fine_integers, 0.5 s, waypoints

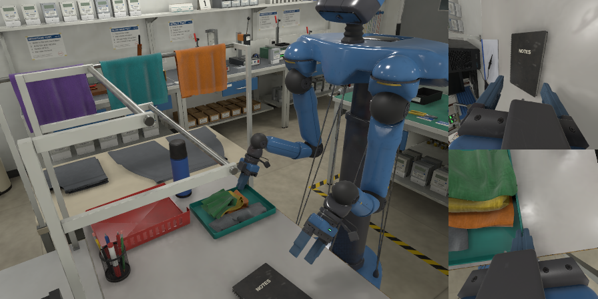R 378 -237 22, 47 0 -88, 0 -100 0, 3. L 500 299 113, 71 1 -71, -71 -1 -71, 80. Base. Camera 1032 823 834, -43 -78 -45, -86 50 -5
37789,-23664,2207,30478,11,7565,300,50002,29879,11325,-17745,17411,-7197,8011,0,0,0

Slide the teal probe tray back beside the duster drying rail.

39293,-14089,2188,30577,855,7683,0,50001,29909,11310,-17747,17411,-7202,8011,13,7,2
